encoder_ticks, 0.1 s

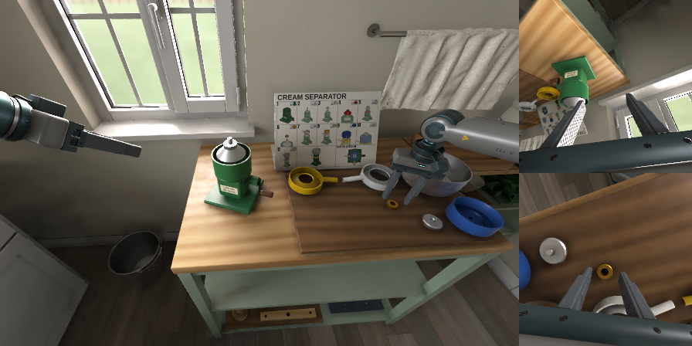R joints 98 72 -106 100 -89 80 -123, 546 -511 57, 0 1 -100, 50 87 1, 53. L joints 121 70 -102 132 84 -58 37, 568 253 306, 60 -37 -71, 52 85 0, 80. Torso joints 696. Base. Camera 138 -11 578, 74 -9 -67, -12 -99 0
3158,2865,836,3182,1038,2960,649,53,3426,2839,886,3552,3003,1390,2472,80,696,0,0,2048

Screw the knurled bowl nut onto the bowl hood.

3156,2867,835,3182,1035,2957,650,53,3426,2839,886,3552,3003,1390,2472,80,696,0,0,2048
